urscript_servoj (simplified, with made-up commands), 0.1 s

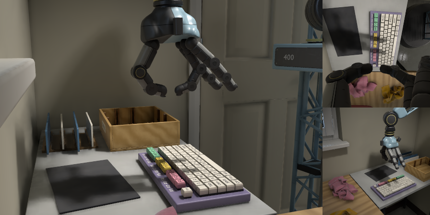R joints 44 49 62 112 -53 56 -119, 659 16 205, -3 1 -100, -96 28 3, 17, tips 0 -21 158, 30 121 161, 0 19 160, -30 125 156. Torso joints 535. Base. Camera 1053 587 306, -53 -82 -18, -84 54 0
servoj([0.7669, 0.8620, 1.0828, 1.9484, -0.9165, 0.9772, -2.0755])
rq_move(226)
set_thumb([0.000, -0.021, 0.158])
set_index([0.030, 0.121, 0.161])
set_middle([0.000, 0.019, 0.160])
set_ring([-0.030, 0.125, 0.156])
set_torso([0.535])
set_base([0.000, 0.000, 0.0000])

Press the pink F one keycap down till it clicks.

servoj([0.7163, 0.8779, 1.0565, 1.9383, -0.9358, 0.9592, -2.0381])
set_index([0.030, 0.124, 0.157])
set_ring([-0.030, 0.125, 0.157])
set_base([0.000, 0.000, 0.0004])
